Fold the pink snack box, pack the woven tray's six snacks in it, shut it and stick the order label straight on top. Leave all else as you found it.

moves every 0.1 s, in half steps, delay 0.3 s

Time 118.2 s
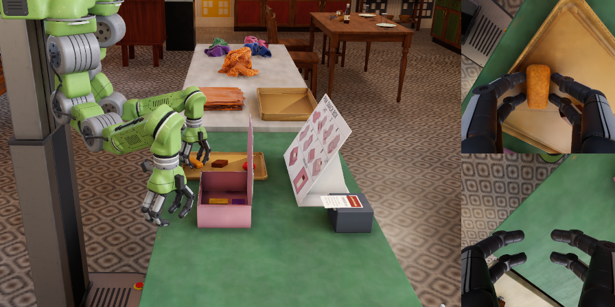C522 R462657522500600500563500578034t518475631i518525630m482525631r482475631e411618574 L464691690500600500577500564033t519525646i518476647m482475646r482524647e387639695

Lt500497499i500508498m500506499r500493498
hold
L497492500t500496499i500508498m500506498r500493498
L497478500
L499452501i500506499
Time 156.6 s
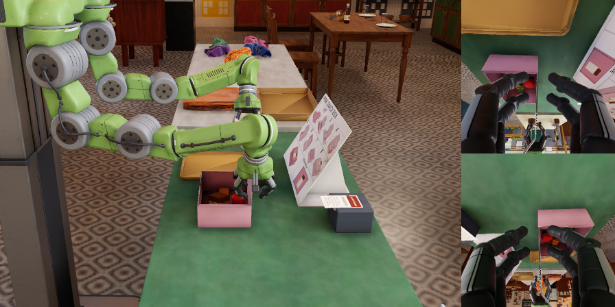C522 R516654561499587550400500498029t518478646i518522647m482522646r482479646e441610546 L513654660501586450600500502028t518522646i518478646m482478647r482522646e439613671

hold
hold
R499500499 L499500499
hold
hold
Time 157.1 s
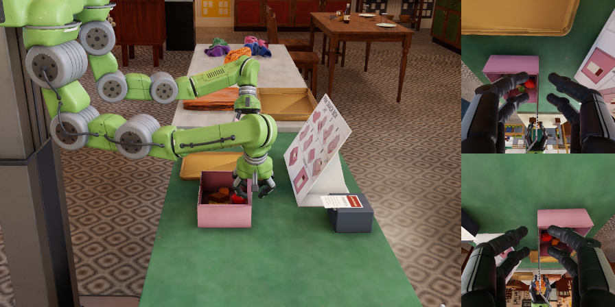C522 R515654561499587550400500498029t518478646i518522647m482522646r482479646e441610546 L513654660501587450600500502028t518522646i518478646m482478647r482522646e438613670

hold
hold
R495504531500498497500t500504500i500495500m500496500r500504500 L496504475500500497500t500495500i500505500m500506500r500495500
R495510561500498494500 L497510448500500494500
R494510565t500504500i500495500m500496500r500504500 L495512444t500495500i500505500m500506500
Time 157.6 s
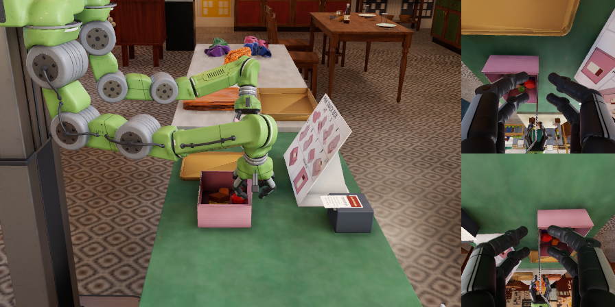C522 R515654560499587550400500498029t518478646i518522647m482522646r482479646e441610546 L513654660502587450600500502028t518522646i518478646m482478647r482522646e438613670

R494506547t500504500i500495500m500496500r500504500 L496506455t500495500i500505500m500506500r500495500
R495504528t500504500i500495500m500496500r500504500 L499504472t500495500i500505500m500506500r500495500
R498502514t500504500i500495500m500496500r500504500 L500502486t500495500i500505500m500506500
R499500504t500504500i500495500m500496500r500504500 L500500494t500495500i500505500m500506500r500495500
R499500501t500504500i500495500m500496500r500504500 Lt500495500i500505500m500506500r500495500
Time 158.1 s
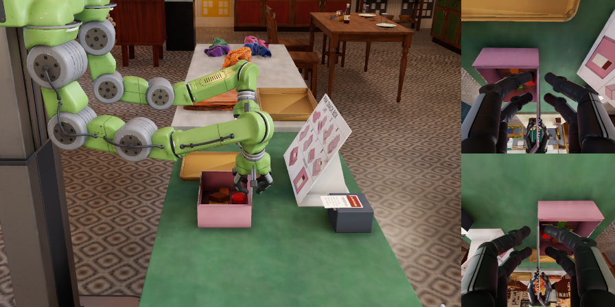C522 R515656572501587550400503497017t518483646i518516647m482517646r482484646e438615552 L512657649504587450600497502015t518515647i518484647m482486647r482516646e436617665

Rt500504500i500495500m500496500r500504500 Lt500495500i500505500m500506499r500495500
R497498500500504500500t500504500i500495500m500496500r500504500 L496498502500496500500t500495500i500505500r500495500
R494498500502522504500t500504500i500495499m500496500r500505500 L493498499499478504500t500501500i500505500m500501499r500495500
R490498502500540508500t500504500i500499499m500496500r500505500 L490498499499460510500t500494497i500508496m500510495r500492496
R487498502500552511500t500499500m500495500r500505500 L487498496500450511500t500488494i500515492m500519491r500485492
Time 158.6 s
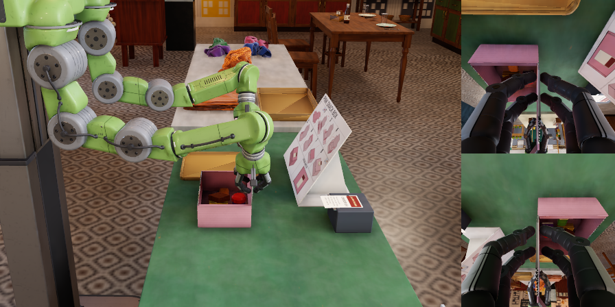C522 R515657574501587550400502497003t518490646i518509647m482511646r482489646e438615552 L513657648504587450600497503001t518508647i518491647m482493647r482510647e435618665

R486498503499554510500t500504498i500494498m500495498r500504498 L487498493502446510500t500482490i500520488m500526485r500480488
R483498506497554506500t500510495i500485494m500486493r500511494 L486496492500446506500i500518490m500526486
R480498509497554503500t500518491i500479489m500479488r500519489 L483496492501446501500r500482490
R481498512497554500500t500519491i500480489m500477488r500519489 L483496489503446500500t500484492m500525487
R483498512499554499500m500478488 L483498486503446500500
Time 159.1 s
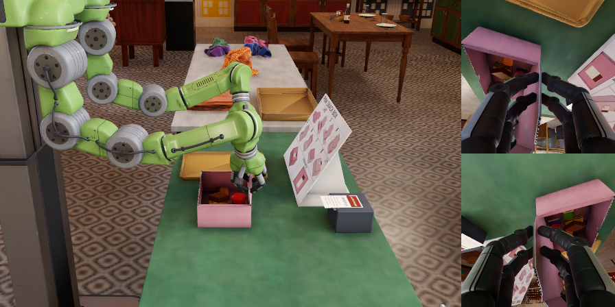C522 R513657574513587547406496535000t518489647i518505646m482509647r482493647e429622554 L511657647516587454592504540000t518508646i518495646m482493647r482506646e427625663

R482498513499552499500t500517492 L483498486501446499500
R483498515500554497500 L484500485500446497500
R485498516500554497500 L485500483500446497500
R484500517500554494500 L484500482501446496500
R484500517500554492500 L484500482501446493500
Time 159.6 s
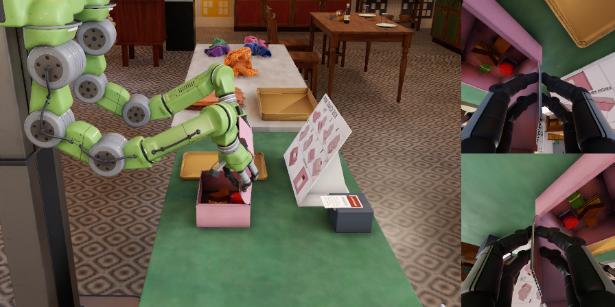C522 R509656576533588533433498574000t518490647i518503645m482508646r482494646e415629558 L507657645535588469563502578000t518508646i518495646m482494647r482507646e413632658

R482502519502554489500 L484502482500446489500
R482506519502554486500 L482504481498446484500
R479508519504554481500 L481508479495446482500
R477510519508554474500 L478510479495446476500
R475512518510550469500 L477512481493450469500
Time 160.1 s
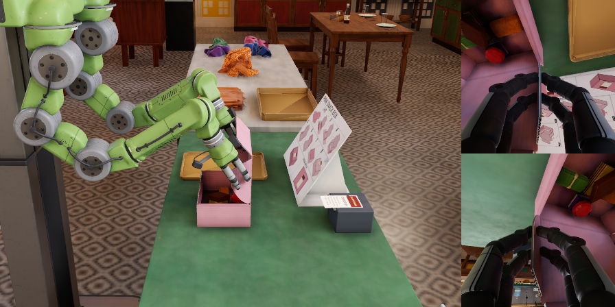C522 R506657580550585513475501597000t518490647i518503645m482508646r482494646e404635560 L504657641551585490520499598000t518508646i518495646m482494647r482507646e402637655

R473518511509534464500 L474516487495466465500
R475520504506516462500 L473520494495484462500
R473524499504504460500 L472522498499496460500
R476526497502498460500 L473524499502502460500
R479524494497490462500 L477524504504510463500
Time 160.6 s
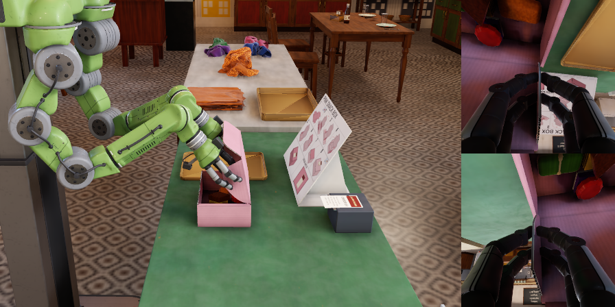C522 R501660583571570493513496599000t518490647i518503645m482508646r482494646e388641556 L500660637571570510482504598000t518508646i518495646m482494647r482507646e385643658

R481522494495486468500t501518491i500482490r500518491 L482520505507514469500
R489514495497490480500 L489512503506510481500
R494506497 L494504500
hold
L500500500
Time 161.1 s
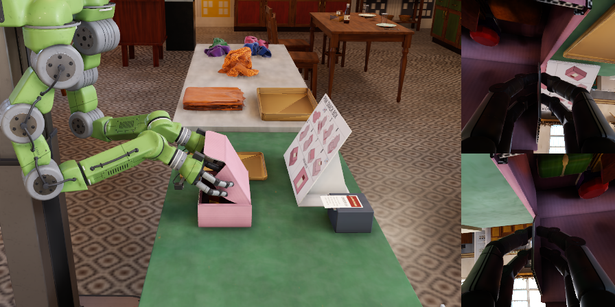C522 R496665583589546498505495600000t518491647i518504645m482508646r482494646e372642548 L494665638589545507489505599000t518508646i518495646m482494647r482507646e369643666

hold
hold
hold
L500496500
hold
hold
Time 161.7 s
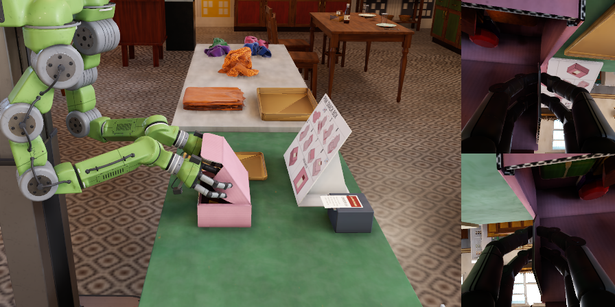C522 R496665583589545498505495600000t519491646i518504645m482508646r482494646e372642547 L494665638589544507490505599000t518508646i518495646m482494647r482507646e369643666

hold
Lt500491496i500509496m500513494r500490495
Lt500501500i500501500m500501500r500499500
Li500499500m500499500r500501500
Lt500501500i500498500m500499500r500501500
Lt500501499m500498499r500502499
Lt500502499i500497499m500498499r500502499
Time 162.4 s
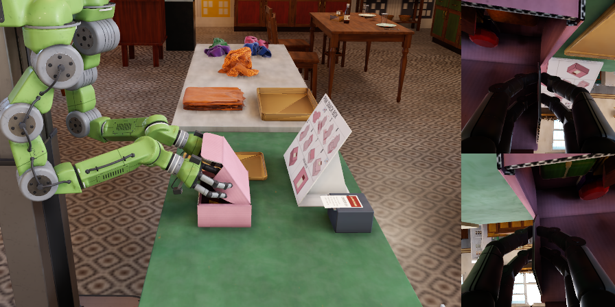C522 R496665583589545498505495600000t519491646i518504645m482508646r482494646e372642548 L494665638589544507490505599000t518510647i518494646m482493648r482509646e369643666

Lt500508499i500491500m500490499r500509500
Lt500509500i500490501m500490500r500509501
Lt500508499i500491501r500507501
R500500500 Lt500502500
Lt500498500
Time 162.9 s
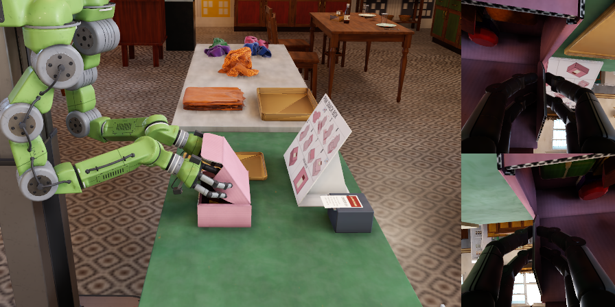C522 R496665583589545498505495600000t519491646i518504645m482508646r482494646e372642547 L494665638589544507490505599013t518517646i518488645m482487646r482514646e369643666

hold
hold
hold
L490500499t500503500i500497500m500497500r500503500
L480500501500502500500t500509500i500491500m500491500r500509500
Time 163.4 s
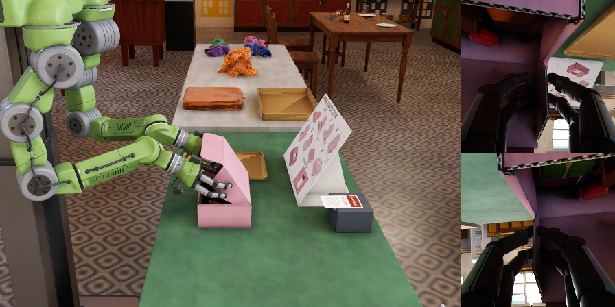C522 R496665583590545498505495600000t519491646i518504645m482508646r482494646e372642548 L494665638589544507490505599022t518519646i518481646m482481647r482519647e369643666

L462504505501508501500t500514500i500486500m500486500r500514500
L445508512503512503500t500516500i500483500m500483500r500517500
L426500518502510510500t500517500i500482500m500482500r500518500
L420488532501502517500t500517500i500481500m500481500r500519500
L443474567494496527500t500515500i500484500m500484500r500516500
